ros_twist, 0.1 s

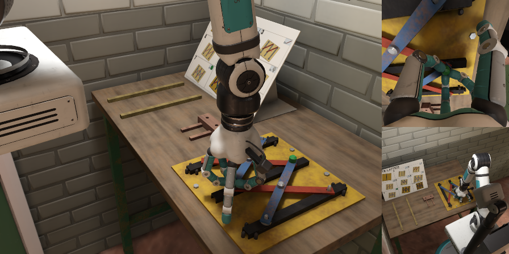R 430 -119 29, 1 0 -100, -42 91 0, 12, tips 0 -13 130, 90 -29 145, 8 12 130, -8 12 131, -90 -30 144. Base. Camera 40 -538 512, 48 71 -52, 83 -56 0

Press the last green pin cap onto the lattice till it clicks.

twist: {linear: {x: 0.005, y: -0.001, z: 0.029}, angular: {x: 0.00, y: 0.00, z: 0.00}}
gripper: {position: 0.000}
thumb: {thumb_x: 0.000, thumb_y: 0.000, thumb_z: 0.000}
index: {index_x: 0.000, index_y: 0.000, index_z: 0.000}
middle: {middle_x: 0.000, middle_y: 0.000, middle_z: 0.000}
ring: {ring_x: 0.000, ring_y: 0.000, ring_z: 0.000}
little: {little_x: 0.000, little_y: 0.000, little_z: 0.000}
cmd_vel: {linear: {x: 0.000, y: 0.000}, angular: {z: 0.00}}
